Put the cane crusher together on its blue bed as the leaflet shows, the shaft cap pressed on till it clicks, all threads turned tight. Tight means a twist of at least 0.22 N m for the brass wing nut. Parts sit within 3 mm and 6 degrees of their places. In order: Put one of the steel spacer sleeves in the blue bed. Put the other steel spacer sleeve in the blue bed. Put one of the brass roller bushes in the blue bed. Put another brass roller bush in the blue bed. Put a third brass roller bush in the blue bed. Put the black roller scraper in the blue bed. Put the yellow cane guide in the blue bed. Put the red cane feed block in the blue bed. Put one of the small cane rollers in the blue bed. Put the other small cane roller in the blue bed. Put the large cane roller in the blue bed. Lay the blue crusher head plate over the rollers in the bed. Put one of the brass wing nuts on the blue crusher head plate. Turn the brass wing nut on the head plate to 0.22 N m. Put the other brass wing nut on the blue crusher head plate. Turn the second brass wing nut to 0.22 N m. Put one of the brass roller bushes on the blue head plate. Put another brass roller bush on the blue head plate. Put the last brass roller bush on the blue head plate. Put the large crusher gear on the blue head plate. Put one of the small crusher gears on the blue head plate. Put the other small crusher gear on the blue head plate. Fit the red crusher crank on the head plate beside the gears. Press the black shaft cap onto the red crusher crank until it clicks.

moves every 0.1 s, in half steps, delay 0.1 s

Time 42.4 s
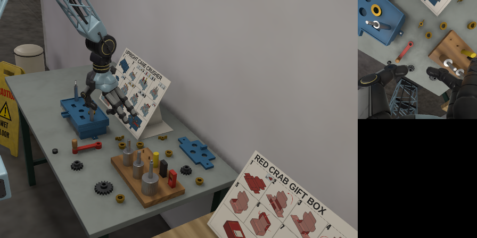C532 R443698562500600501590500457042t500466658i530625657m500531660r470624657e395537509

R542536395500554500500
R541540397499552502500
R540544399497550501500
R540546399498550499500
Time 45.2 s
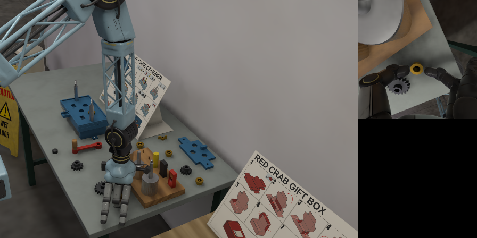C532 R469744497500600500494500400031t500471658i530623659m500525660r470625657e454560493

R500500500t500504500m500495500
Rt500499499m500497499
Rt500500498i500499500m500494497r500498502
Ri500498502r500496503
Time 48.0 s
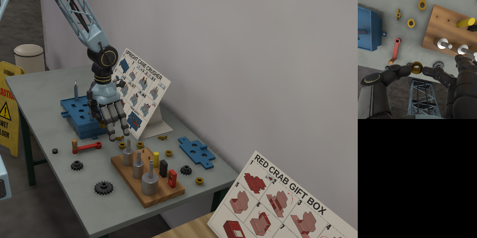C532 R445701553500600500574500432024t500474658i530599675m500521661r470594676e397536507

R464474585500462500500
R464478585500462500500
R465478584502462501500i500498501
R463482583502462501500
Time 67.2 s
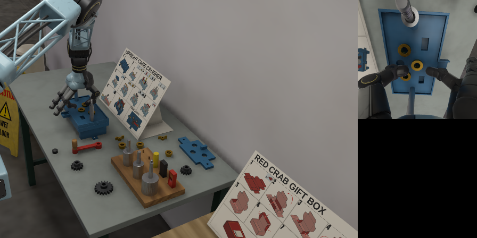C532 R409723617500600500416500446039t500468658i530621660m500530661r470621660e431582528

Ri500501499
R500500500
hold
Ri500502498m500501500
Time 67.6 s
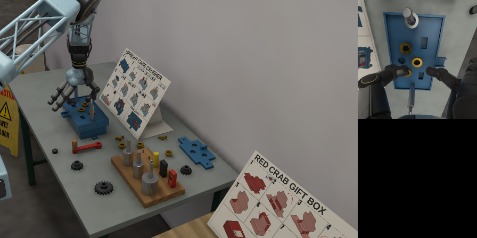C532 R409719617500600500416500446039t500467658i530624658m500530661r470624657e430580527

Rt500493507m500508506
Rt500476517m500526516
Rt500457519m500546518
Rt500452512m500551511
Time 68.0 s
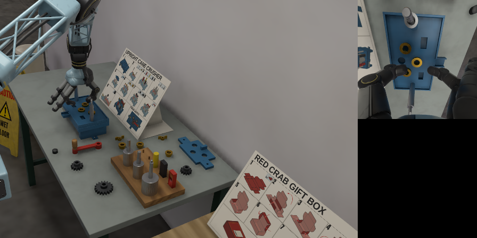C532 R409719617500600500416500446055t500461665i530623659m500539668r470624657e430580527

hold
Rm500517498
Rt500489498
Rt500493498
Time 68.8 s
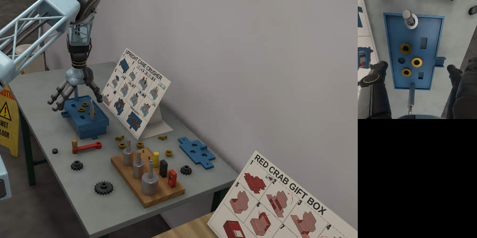C532 R409718617500600500416500446152t500413677i530622659m500588678r470624657e430579527

R527406476499526502500t500508500m500490500
R546404459499540502500t500508500m500490500
R560420444499554502500t500506500m500489500
R570442436499564502500t500505500m500489500
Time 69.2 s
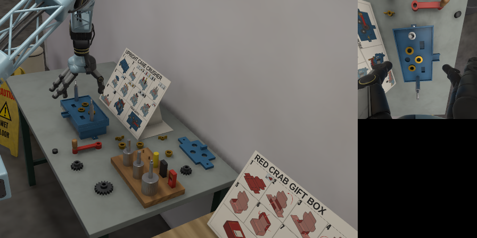C532 R415701612500600500408500461128t500424676i530622659m500575678r470624657e431566518

R574458431499570502500t500505500m500489500
R578474429499572502500t500506500m500489500
R577486431499570502500t500507500m500489500
R577494431499570502500t500508500m500489500
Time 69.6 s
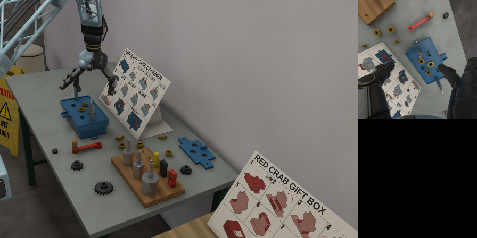C532 R430692599499600501400499509109t500430677i530622659m500562678r470624657e433552506

R577500431499570502500t500508500m500489500
R577506431499570502500t500509500m500488500
R577510431499570502500t500509500m500488500
R576514432500570500500t500509500m500488500
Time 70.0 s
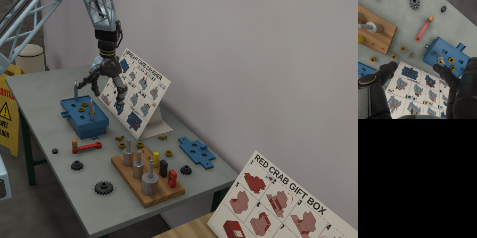C532 R445692585498600501417498556088t500438677i530622659m500549678r470624657e434546497

R574516431500570500500t500509500m500488500
R575520430500570500500t500509500m500488500
R577522431500570500500t500509499m500494499
R577524431500570500500t500510499m500494499
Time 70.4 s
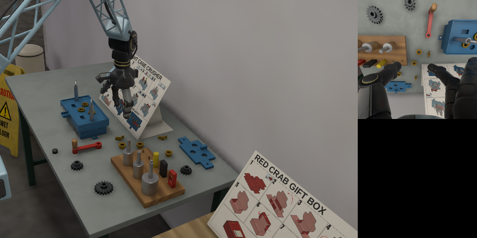C532 R461695571499600502455497589064t500448677i530622659m500535678r470624657e436543492

R575526430500570500500t500511500m500496500
R577530431500570500500t500512500
R576532432500570500500t500512500
R574536431501570498500t500502499i500502498m500496499
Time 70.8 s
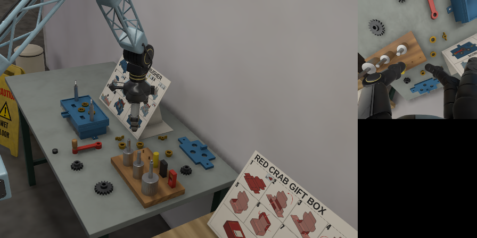C532 R477701557500600503505497600047t500459676i530622659m500529678r470624657e439543490

R575538430501570498500t500509498i500499500m500485496r500496504
R575542430500570500500t500502500i500503497m500501500r500501500
R574544431500568500500t500504500m500504501
R566544438501562498500t500502501i500503497
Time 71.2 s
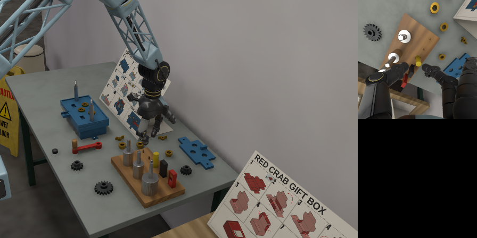C532 R493708543501600503553497585030t500467675i530619662m500521676r470623658e444547489

R556540449501552498500i500503497
R543534464499538497500i500503497
R527528476499524497500i500503497
R510516490i500503497
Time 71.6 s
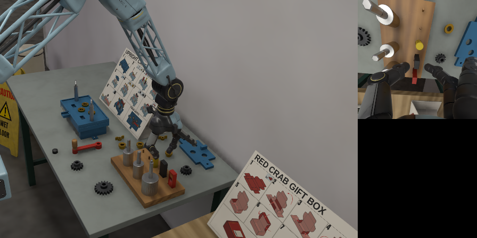C532 R505717532502600502581497559036t500469676i530618662m500528678r470624658e450553490

R503504495501502498500
Ri500504497
R500500500500500500500
R497504501t500502500i500508493m500498500
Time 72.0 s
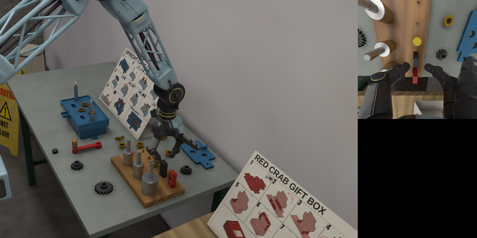C532 R506719530503600503584496555036t500469676i530617664m500528678r470624658e451554490

R498518499t500501500m500499500
R498534499500502500500t500507498i500503497m500490497r500499501
R500544500t500501500i500503497m500499500r500501499
R499542502500502500500t500503499m500497499
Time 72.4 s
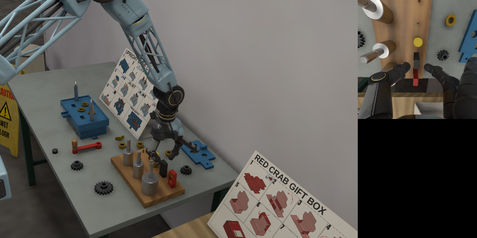C532 R506722530503600502584496554032t500471676i530621660m500526678r470624658e452556491

R500526500t500508498i500501499m500489497r500498502
Rt500500501i500504496m500500501r500501499
Rt500505499i500502498m500493499r500499500
Rt500497501i500505496m500507502r500502498
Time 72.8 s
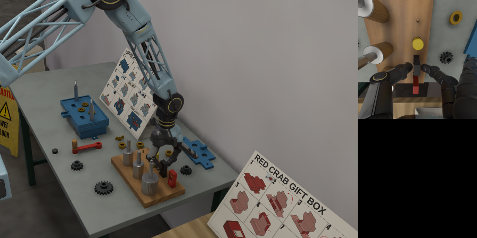C532 R506728531503600502584496553018t500476674i530619662m500518676r470622659e454561493

Rt500500501i500506495m500502502
Rt500502501m500499502
R500500500499500497500t500503501m500497501
Rt500504500m500494500
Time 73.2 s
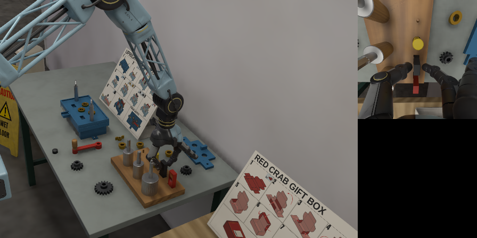C532 R506728531503600502584496553023t500475676i530623658m500522678r470621660e454560493

Rt500505500m500494500
Rt500505500m500494500
Rt500502500m500494500
Rt500505498i500499501m500490496r500502498
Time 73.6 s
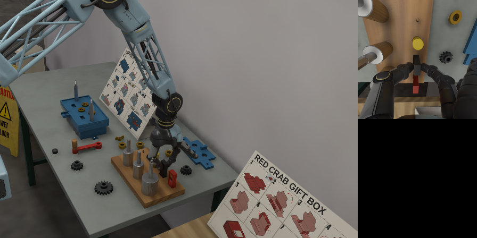C532 R506728531504600502584495553013t500480676i530625657m500516679r470621660e453560494

Rt500511495i500495504m500481491r500499501
Rt500517492i500492507m500474486r500495504
Ri500492506r500492506
Rt500518493i500492506m500474487r500491506
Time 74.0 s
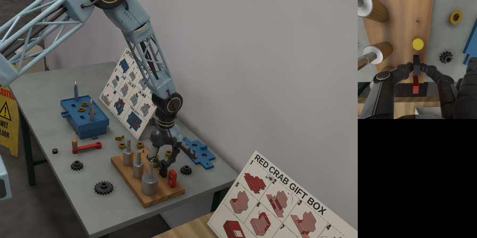C532 R506728531504600502584495553010t500480676i530621660m500514678r470619662e453560494

Ri500492506r500492506
R500496500i500492505r500492505
R500484500i500492505r500492505
R501468498t500517493i500492505r500496502
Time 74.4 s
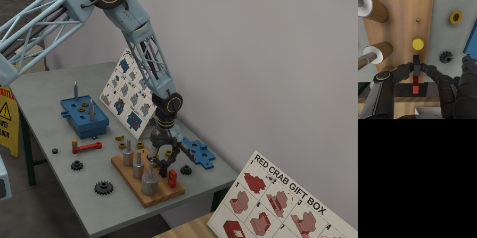C532 R506728531504600502584495553010t500481675i530611668m500514678r470610669e453560494

R501440498i500492505r500495503
R497414501i500492505r500495503
R485400510499502502500
R471400523
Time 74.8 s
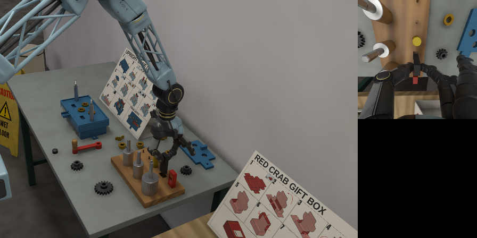C532 R506717531504600502584495553010t500481675i530601674m500514678r470602673e449553491

R453416540
R434430553
R422444562
R420448566
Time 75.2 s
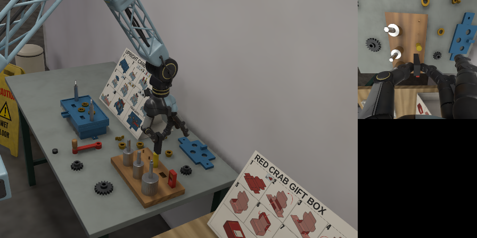C532 R497699538504600502585496553010t500481675i530599675m500514678r470600675e436541489

R420454566
R418458566
R417460568
R416462570502500501500
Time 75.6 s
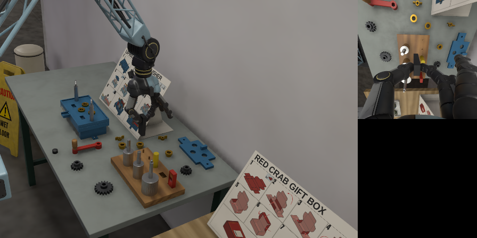C532 R480689551504600502585496553010t500481675i530598675m500514678r470600675e423535493

R416466570
R414468569
R414470569499502502500
R414472569
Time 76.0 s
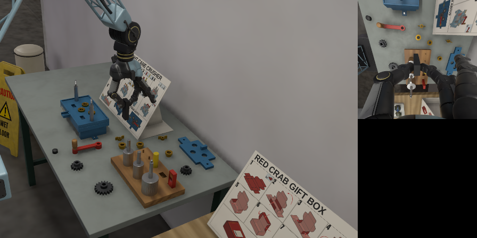C532 R463682565504600502585495552010t500481675i530598675m500514678r470600675e412532496

R415478572
R415482572
R412486572
R411490570
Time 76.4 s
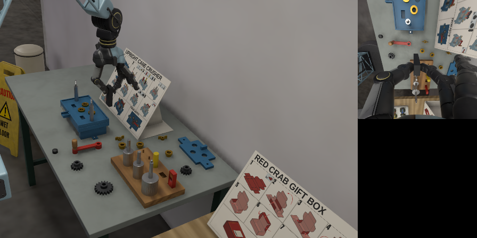C532 R445677580504600502586496552010t500481675i530598675m500514678r470600675e402532501

R410498571
R413510571502500501500
R417528568
R426548560
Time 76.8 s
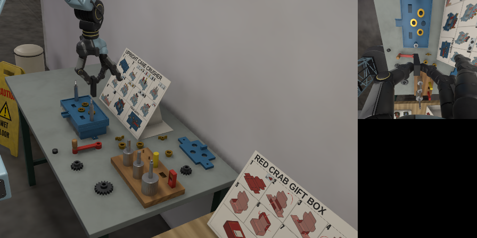C532 R427677594503600502586496552010t500481675i530598675m500514678r470600675e393535508

R447576542
R472596521
R491598509
R499588502502502501500
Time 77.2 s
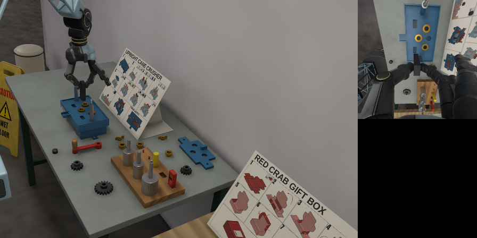C532 R415691603503600501586497552010t500481675i530598675m500514678r470600675e389545519

R503566499
R504546497
R502522496
hold
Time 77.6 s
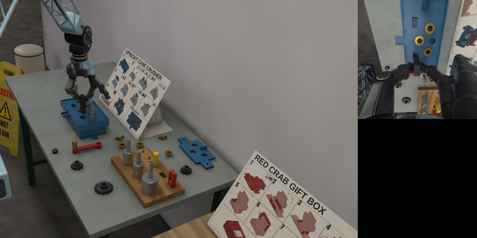C532 R415706604503600502586497551010t500481675i530598675m500514678r470600675e391553525

hold
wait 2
R500500500
R498504499500498500500
R496508498500496500500
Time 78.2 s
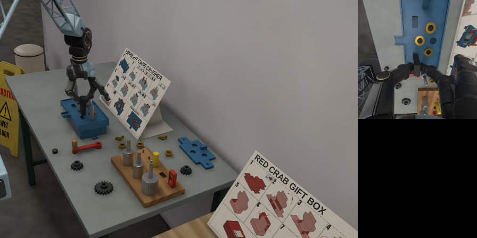C532 R415707603503600502586497551010t500481675i530598675m500514678r470600675e391553525

R497510496
R499510497
R501510498
R500510500
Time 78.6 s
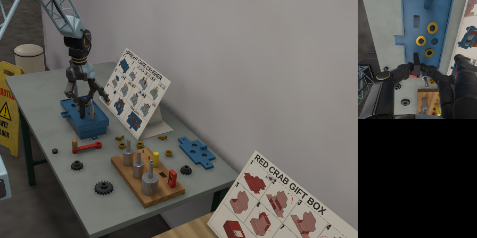C532 R415709603503600502585497552010t500481675i530598675m500514678r470600675e391554526

R500508500
R500508500
R500508500
R500510500
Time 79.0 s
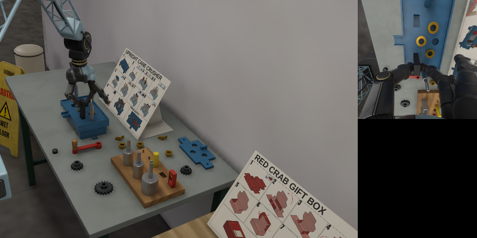C532 R415711603503600502585497552010t500481675i530598675m500514678r470600675e392555527

R500510500
R500510500
R500510500
R501510498
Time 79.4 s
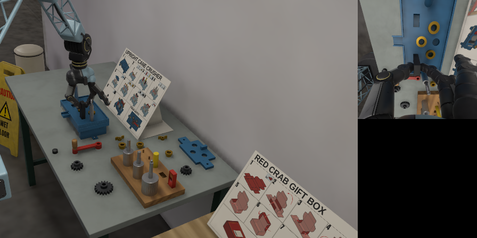C532 R415713603503600502585497552010t500481675i530598675m500514678r470600675e392557528

R501506498
R500498500
R500500500
hold
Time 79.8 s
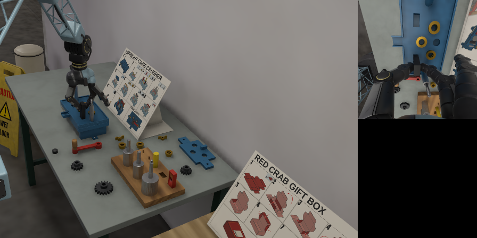C532 R414714603503600502585497552010t500481675i530598675m500514678r470600675e392557528

hold
R501500498
hold
Rt500515494i500501499m500478490
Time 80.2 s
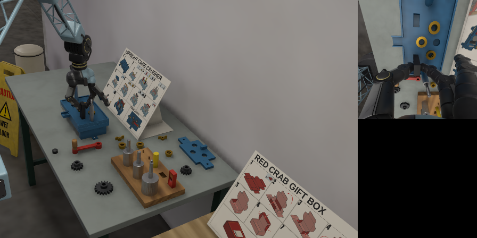C532 R414714603503600502585497552010t500481675i530598675m500514678r470600675e392557528

Rt500506498m500490496
R501498498t500499500i500500501m500500501
Ri500500501m500501500
R500500500t500499500i500499501
Rt500499500i500501499m500500499
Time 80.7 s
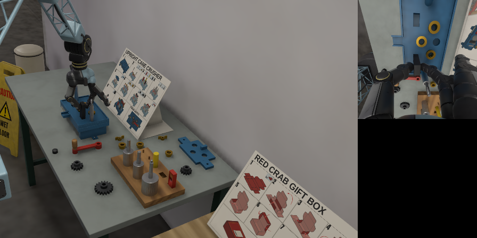C532 R415714603503600502585497552014t500479676i530600675m500516679r470600675e392557528

R500500500t500498499i500503498m500501499
R501498498t500494499i500506496m500507499r500506497
R501496498t500489500i500516490m500513500r500514491
R500482500t500488500i500524484m500514500r500518488
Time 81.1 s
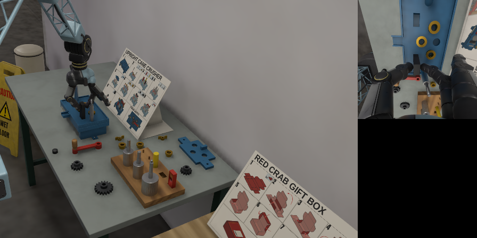C532 R415714603503600502585497552020t500476675i530597677m500519678r470603673e392557528

R500466500i500519487m500509500r500514490
R501436498t500496500i500513490r500510492
R505412496t500500501r500507494
R527412481
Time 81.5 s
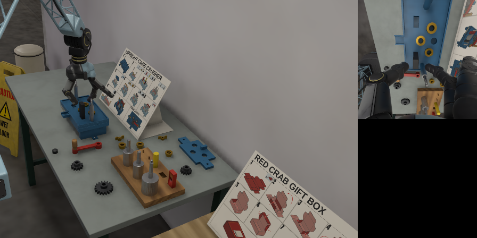C532 R415705603503600502585496552041t500466675i530614666m500530678r470619662e391553525

R554432461t500501500i500506496
R577462444r500505496
R584480439
R586494435i500507494r500502498
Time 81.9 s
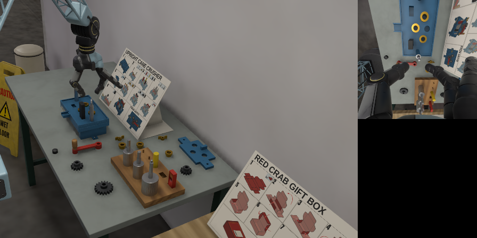C532 R426693595503600502585496552040t500467676i530618662m500530678r470623658e395543516

R588502436
R588508436
R585512437
R585514437
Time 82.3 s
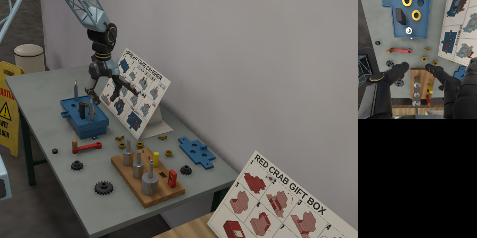C532 R444693582503600502585497552040t500467676i530624657m500530678r470624657e405540509

R585518437
R585522437
R584524439
R584526439
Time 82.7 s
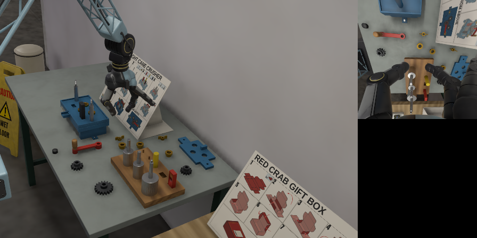C532 R461697569503600502585497553040t500467676i530624657m500530678r470624657e416541505

R582528438
R582532438
R581534440
R581538440
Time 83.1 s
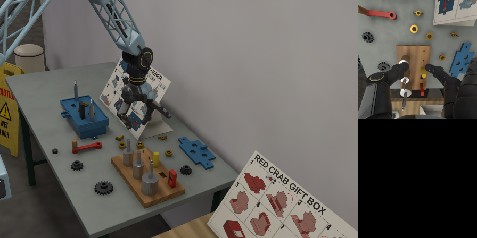C532 R478703557502600502585497553040t500467676i530624657m500530678r470624657e427544500

R580544442
R571546450
R557548458
R537542470
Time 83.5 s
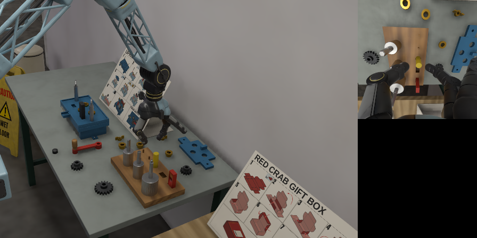C532 R494712546502600502585497552040t500467676i530624657m500530678r470624657e440550497

R521536482
R510520494
R501508498498500499500
R500500500
